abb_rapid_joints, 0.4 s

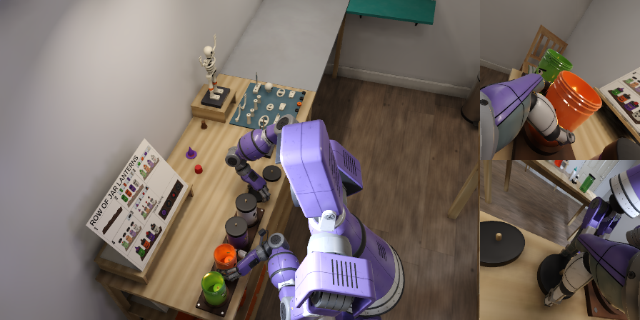R joints 68 68 -87 71 106 -83 -153, 285 -444 16, 0 -1 -100, -86 50 0, 82, tips 15 0 126, 21 98 127, 4 97 125, -13 94 121. L joints 33 -3 -80 77 122 99 -3, 393 -77 62, 89 -25 -38, -26 -96 0, 72, tips 16 -4 124, 21 -90 125, 4 -92 125, -13 -92 121. Torso joints 480. Base. Camera 190 639 1552, 10 -63 -77, -99 -8 -6
T_ROB_R: MoveAbsJ [68.1,67.6,-86.9,70.9,106.0,-83.5,-153.4], vmax, fine, tool0;
T_ROB_R: g_MoveTo 82.3;
T_ROB_R: Set_thumb [15.2,-0.2,126.0];
T_ROB_R: Set_index [21.0,97.5,126.7];
T_ROB_R: Set_middle [3.6,96.6,125.3];
T_ROB_R: Set_ring [-12.6,93.9,121.5];
T_ROB_L: MoveAbsJ [33.1,-3.3,-80.4,76.6,122.1,99.1,-2.6], vmax, fine, tool0;
T_ROB_L: g_MoveTo 72.4;
T_ROB_L: Set_thumb [15.9,-3.5,124.4];
T_ROB_L: Set_index [20.6,-89.8,125.2];
T_ROB_L: Set_middle [3.9,-92.0,125.2];
T_ROB_L: Set_ring [-12.8,-92.3,121.5];
Set_torso [479.6];
Set_base [0.0,0.0,0.0];

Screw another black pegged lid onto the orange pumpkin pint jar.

T_ROB_R: MoveAbsJ [68.4,68.0,-86.8,71.6,105.9,-83.7,-153.1], vmax, fine, tool0;
T_ROB_R: g_MoveTo 67.3;
T_ROB_R: Set_thumb [15.5,30.3,126.4];
T_ROB_R: Set_index [20.7,80.5,128.6];
T_ROB_R: Set_middle [3.8,78.8,124.3];
T_ROB_R: Set_ring [-12.5,93.9,121.5];
T_ROB_L: MoveAbsJ [33.1,-3.2,-80.4,76.9,122.1,99.2,-2.5], vmax, fine, tool0;
T_ROB_L: g_MoveTo 57.6;
T_ROB_L: Set_thumb [17.3,-40.6,119.4];
T_ROB_L: Set_index [20.0,-70.1,124.4];
T_ROB_L: Set_middle [4.2,-80.2,124.3];
T_ROB_L: Set_ring [-12.5,-86.4,121.6];
Set_base [0.0,-0.1,0.0];
